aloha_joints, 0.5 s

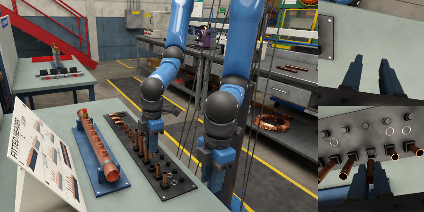R joints -52 27 61 0 -88 47, 395 195 97, 0 1 -100, -9 100 1, 15. L joints 45 -2 107 0 -104 -40, 320 457 128, 0 0 -100, -9 100 0, 32. Torso joints 839. Base. Camera 647 860 555, -36 -85 -38, -93 38 2
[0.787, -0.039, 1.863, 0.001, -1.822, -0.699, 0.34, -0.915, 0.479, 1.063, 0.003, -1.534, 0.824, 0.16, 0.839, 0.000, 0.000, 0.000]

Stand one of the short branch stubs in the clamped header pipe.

[0.787, -0.039, 1.863, 0.001, -1.822, -0.699, 0.34, -0.758, 0.420, 1.360, 0.003, -1.777, 0.667, 0.00, 0.839, 0.000, 0.000, 0.000]
